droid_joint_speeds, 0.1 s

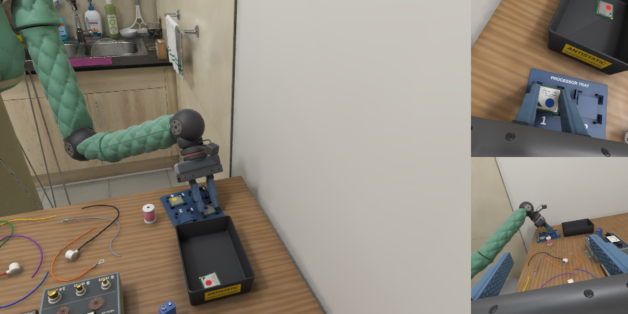R joints -20 33 17 133 -79 49 -55, 538 -304 222, 58 81 -7, 81 -58 4, 110. L joints 19 -6 3 99 11 -86 151, 850 159 26, 52 -28 -81, -47 -88 0, 28. Torso joints 743. Camera 1244 -335 571, -45 71 -53, 83 56 3

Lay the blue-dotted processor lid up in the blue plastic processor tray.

[0.00, 0.00, 0.00, 0.00, 0.00, 0.00, 0.00, 0.00, 0.00, 0.00, 0.00, 0.00, 0.00, 0.00, 0.00, 0.61, 0.000]
